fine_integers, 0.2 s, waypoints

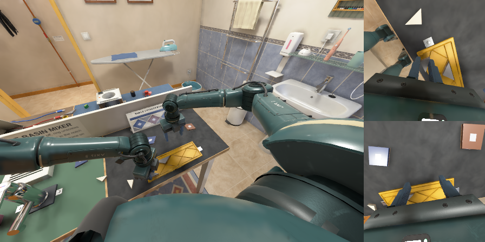R 477 -199 912, 0 -1 -100, -1 -100 1, 72. L 358 -28 884, -1 0 -100, 78 -62 -1, 21. Base. Camera 101 -40 1407, 63 -35 -69, -48 -88 0
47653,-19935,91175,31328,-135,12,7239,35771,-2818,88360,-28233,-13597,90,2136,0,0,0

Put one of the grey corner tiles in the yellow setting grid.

47651,-19928,91175,31328,-132,12,7239,36223,-2193,87603,-28225,-13604,91,1455,-5,1,0
